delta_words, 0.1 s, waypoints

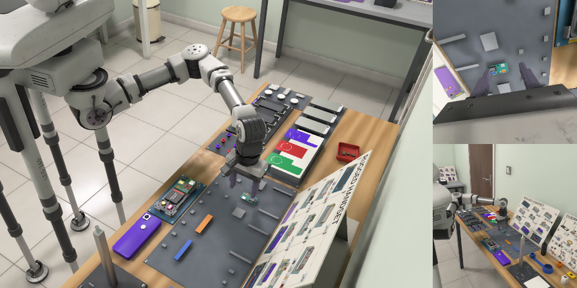R 105 823 756, -1 100 0, -85 -1 52, 60. Base. Camera 870, 2 65 76, 100 -3 0

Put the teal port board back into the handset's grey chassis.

R right 12 down 9 ccw 1 B500500500
